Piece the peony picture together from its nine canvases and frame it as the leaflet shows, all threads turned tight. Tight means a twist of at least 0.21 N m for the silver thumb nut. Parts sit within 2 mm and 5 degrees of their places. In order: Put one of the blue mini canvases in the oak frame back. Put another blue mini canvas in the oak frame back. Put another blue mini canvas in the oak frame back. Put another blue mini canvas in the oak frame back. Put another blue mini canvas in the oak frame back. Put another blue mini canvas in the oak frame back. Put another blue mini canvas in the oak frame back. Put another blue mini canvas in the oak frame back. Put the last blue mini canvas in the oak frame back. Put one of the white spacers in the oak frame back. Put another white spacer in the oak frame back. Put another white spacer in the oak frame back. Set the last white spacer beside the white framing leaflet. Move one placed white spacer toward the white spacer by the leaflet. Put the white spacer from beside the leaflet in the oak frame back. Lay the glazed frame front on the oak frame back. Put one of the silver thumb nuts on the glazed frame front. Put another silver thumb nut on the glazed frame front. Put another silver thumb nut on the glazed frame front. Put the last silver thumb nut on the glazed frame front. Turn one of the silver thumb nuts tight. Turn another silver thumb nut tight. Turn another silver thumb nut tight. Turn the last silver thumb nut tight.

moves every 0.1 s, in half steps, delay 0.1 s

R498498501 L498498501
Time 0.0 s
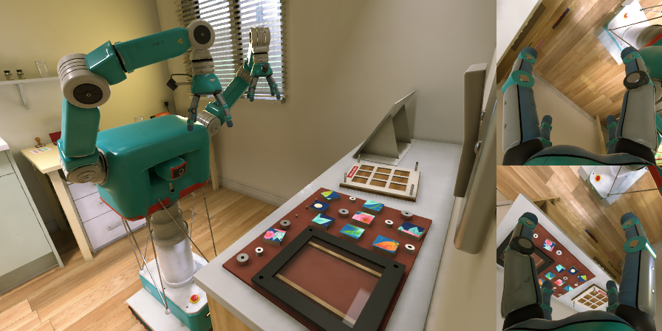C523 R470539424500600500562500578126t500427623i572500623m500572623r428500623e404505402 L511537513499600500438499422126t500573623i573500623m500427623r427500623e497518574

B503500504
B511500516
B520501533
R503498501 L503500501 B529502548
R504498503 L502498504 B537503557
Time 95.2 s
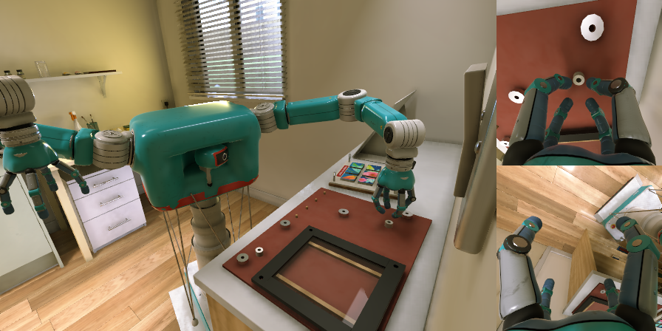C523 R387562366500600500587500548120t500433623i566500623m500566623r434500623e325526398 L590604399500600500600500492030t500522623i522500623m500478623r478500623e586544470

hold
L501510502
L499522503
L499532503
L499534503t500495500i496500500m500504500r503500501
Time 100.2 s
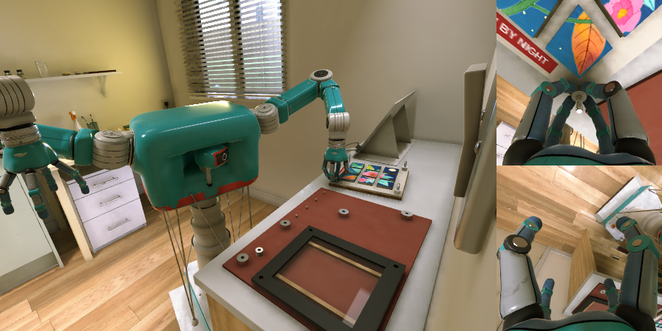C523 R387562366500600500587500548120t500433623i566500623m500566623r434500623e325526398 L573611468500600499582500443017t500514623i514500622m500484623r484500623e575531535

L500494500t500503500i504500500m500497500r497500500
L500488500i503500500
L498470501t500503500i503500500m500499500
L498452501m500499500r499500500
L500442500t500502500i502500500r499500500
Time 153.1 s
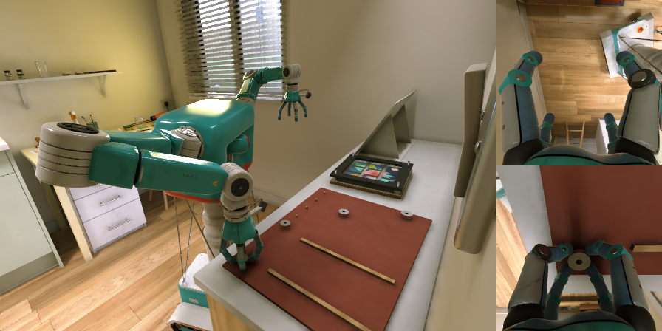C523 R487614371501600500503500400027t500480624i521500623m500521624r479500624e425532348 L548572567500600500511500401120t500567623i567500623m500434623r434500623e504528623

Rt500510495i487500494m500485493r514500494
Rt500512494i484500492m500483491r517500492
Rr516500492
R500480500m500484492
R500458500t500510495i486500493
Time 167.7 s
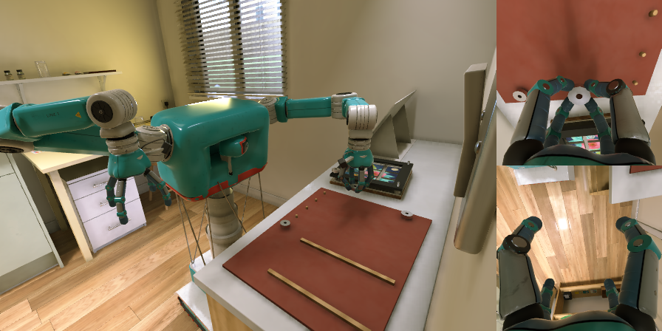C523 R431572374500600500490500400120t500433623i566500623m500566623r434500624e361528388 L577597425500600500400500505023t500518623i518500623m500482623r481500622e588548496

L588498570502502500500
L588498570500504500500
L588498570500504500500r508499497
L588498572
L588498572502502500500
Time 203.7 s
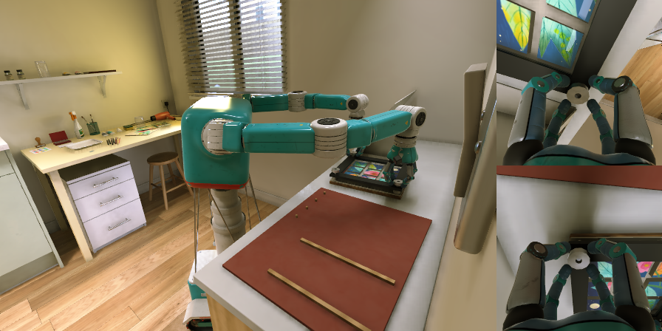C523 R617604437500600499489501599035t500475623i524500623m500524622r476500623e549553413 L607604514499600500412499452038t500526623i526500623m500474623r475500623e555552563

R498496500500384500500 L498494500500384500500
R498498500500384500500 L498496500500384500500
R499498502500384500500t500504500i496500500m500496500r504500500e498498500 L498498500500384500500t500496500i495500500m500505500r504500500
R498496500500384498500t500509500i492500500m500491500r509500500 L498498500500384500500t500490500i491500500m500509500r509500500
R498496499501392498500t500504499i495500498m500494498r506500498 L498496500500392500500t500496499i493500498m500506498r506500499
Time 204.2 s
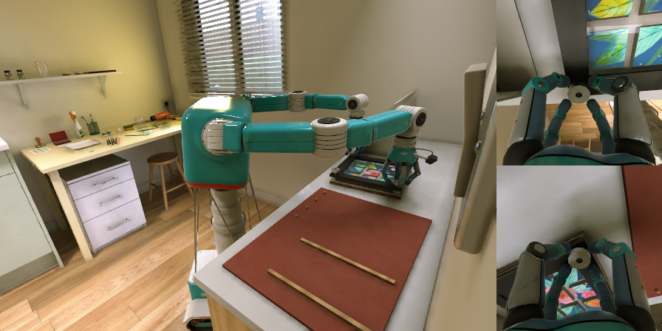C523 R617604438500600500403500525034t500476623i524500623m500524623r476500623e549553413 L607604514500600499514499401035t500524623i524500624m500476623r476500623e555552564

R498498499500432500500t500502500i498500500m500498500r503500500 L498496500500432498500t500497500i497500500m500503500r502500500
Ri496500500m500495500r502500500 Lt500500499m500505500r505500500
Rt500504499i496500499m500496499r504500499 L498496500500496500500t500494498i493500497m500506498r506500498
Rt500508497i490500496m500490496r510500496 Lt500490496i487500494m500511495r511500495
Rt500509497i489500495m500490495r511500495 Li486500494
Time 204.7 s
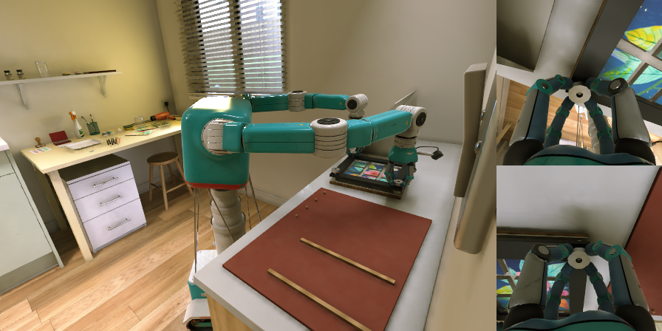C523 R617604437500600500401500484025t500480623i519500623m500519623r481500623e549553413 L607604514500600499552499415025t500520623i520500623m500482623r482500623e555552564

Rr511500495 Li488500495m500510495r510500495
Rm500490495
R498496500500526500500 L498496500500526500500
R498496500500572500500t500507496 L498496500502574500500
R498496500500604500500e500496502 L498496500502606500500
R498498500500614500500 L498496500500614500500
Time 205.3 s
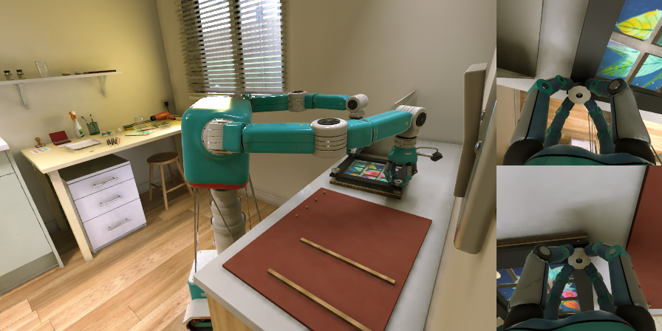C523 R617604437500600500401500510023t500481623i519500623m500518622r482500622e549554413 L607605514500600500529500404024t500519623i520500623m500482623r483500622e555552564

R498498500502616500500 L498496500500614500500
R498498500502616500500 L498496499500616500500
R498498500500616500500e503496503 L498496499500618500500
R498498500500616502500 L498496499500616500500t500491496i487500495m500511495r510500495
R498498500500616502500 L498496499500616500500t500490496i486500494m500513494r512500494
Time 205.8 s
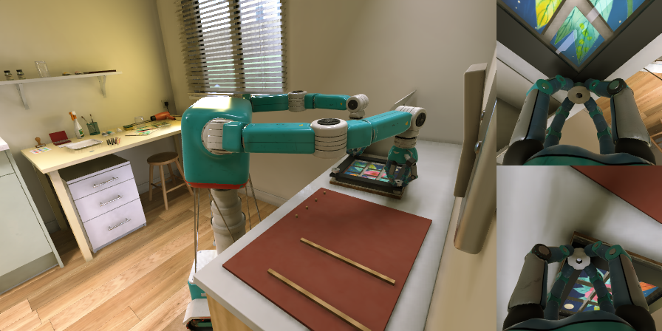C523 R617605437501600500463501593023t500481622i519500622m500518622r482500622e549553413 L607605514500600500428500431024t500519623i520500623m500482623r483500622e555552564

R498498500500616500500 L496496499500616500500t500489495i484500493m500515493r514500493
R498498500500616500500t500504499i495500498m500495498r505500498 L496496499500616500500t500495498i492500497m500508497r507500497
R498498500500614500500t500501500i500500501m500500501r501500500e500496502 L496496499500616500500t500501500i501500500m500501500r500500501
R498498500500588500500t500498500i502500500m500501500r499500500 L496496501502590500500t500502500i502500500m500499500r498500500
R498498500500544500500t500497500i503500500m500503500r497500500 L496496501500542500500t500503500i503500500m500497500r497500500
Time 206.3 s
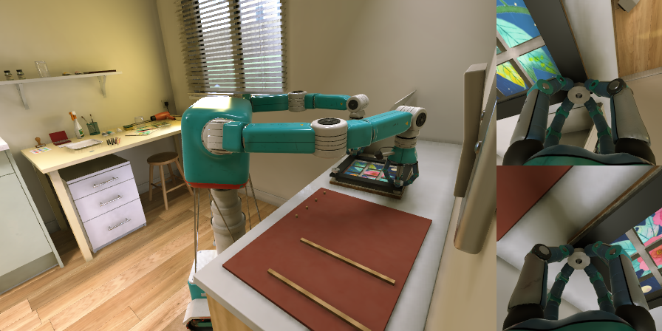C523 R617605437500600499566501575024t500481623i519500623m500518623r481500623e549553413 L608605514500600499405500533024t500519623i520500623m500481623r482500623e554552563

R498500500500486500500t500496499i504500499m500504499r496500499 L498496499500486500500t500504500i504500500m500497499r496500499
R498498500500428500500t500497500i504500500r497500500 L498498500500428500500t500505500i504500500m500495499r495500500
R498496500500394500500m500504500r497500500 L498498500500394500500m500496500r495500500
R500496498500386500500t500498501i503500501r497500501 L498498500500386500500
R500496500500384500500m500503501e498496500 L498496500500384500500i501500500
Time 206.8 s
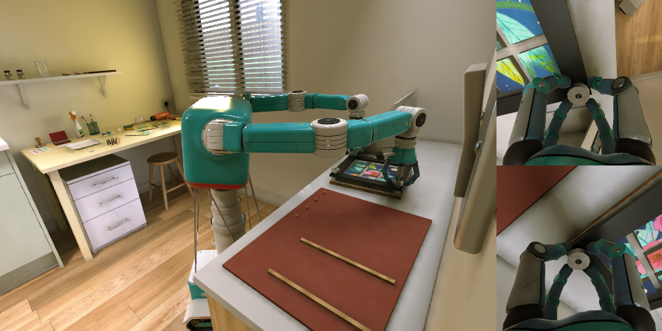C523 R617605438500600499543501590033t500476623i523500623m500523622r477500622e549554413 L607605514500600500400500505035t500525623i525500623m500476623r477500623e555552564

R498496500500384498500 L498496500500384498500m500499500
R498496500501384498500t500499500 L498496500500384498500
R498498499500384500500r499500500 L498498500500384500500
R498496499500384500500 L500498500500384500500
R498496500500384500500e498496500 L498496500500384500500
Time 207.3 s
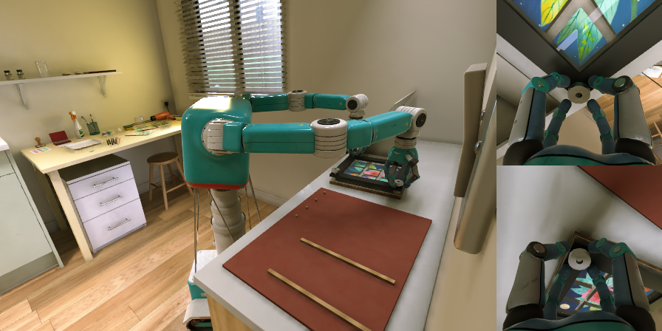C523 R617605437501600500448500585037t500475623i525500623m500525623r475500623e549554413 L607604514500600500441500419037t500525623i525500623m500475623r475500623e555552564

R498496500500386498500t500509500i491500500m500492500r509500500 L498496500500384500500t500492500i491500500m500508500r507500500
R500496500500384498500t500502499i496500499m500497499r503500499 L498496500500384498500t500497500i497500499m500502500r502500500
R498498500500410500500t500506498i490500497m500491497r509500497 L498498500500410498500t500495499i491500497m500508498r508500498e502508501
R498496500500456500500t500505500i494500500m500495500r505500500 L498498500500458500500t500495500i494500500m500505500r504500500
Rt500503501i501500501m500497501r503500501 L498498500500490500500t500500501i499500501
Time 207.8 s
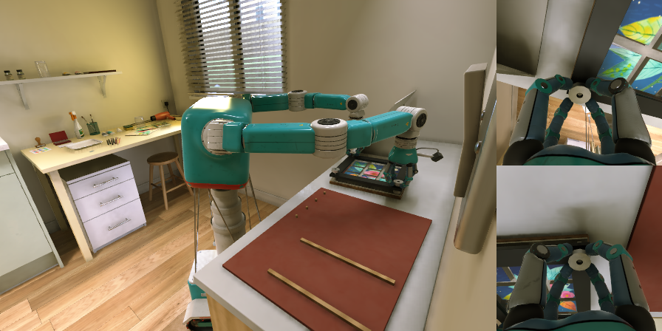C523 R617605437500600500400500495029t500479623i520500623m500521623r479500623e549554413 L607604514501600500543500410030t500521623i521500623m500478623r478500623e555552564

Rt500499500i497500499m500499500r501500500 Lt500500499i501500500m500499500r499500500
Rt500504497i490500495m500492496r508500496 Lt500495497i493500496m500506497r506500497
Rt500508495i484500492m500487493r512500493 Lt500490495i486500493m500512494r512500494
Rt500506497i489500494m500490495r509500495 Lt500489495i484500492m500514493r515500493
Rt500506497i488500494m500489495r510500495
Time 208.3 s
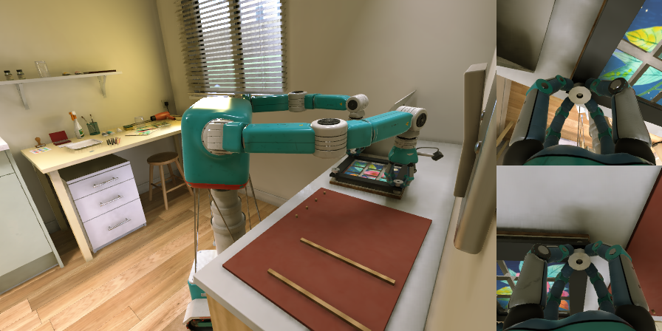C523 R617605437500600500401500484025t500481622i519500623m500519622r481500622e549554413 L607605514500600500552500415025t500520622i519500622m500482622r481500622e555553564

Rt500504498i490500495m500491496r509500496 L500498500i486500493r513500494
hold
hold
R499496502500548500500 L498496500500548500500t500494498i491500497m500508497r508500497
R499496502500598500500e500496502 L498496500500596500500t500493497i489500495m500510495r510500495
